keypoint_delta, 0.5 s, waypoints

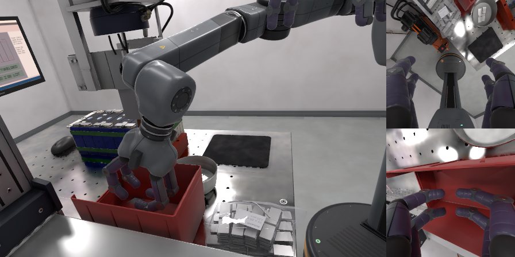R -174 339 402, -44 90 7, 82 43 -39, 19, tips 22 -19 156, 22 19 156, -22 19 156, -22 -19 156. L 213 24 441, 0 100 0, -43 0 90, 151, tips 22 88 176, 22 -88 176, -22 -88 176, -22 88 176. Camera 415, -6 42 91, 99 13 0

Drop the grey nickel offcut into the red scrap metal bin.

R503446501465482517536519483t500478514i500524517m500523517r500477517
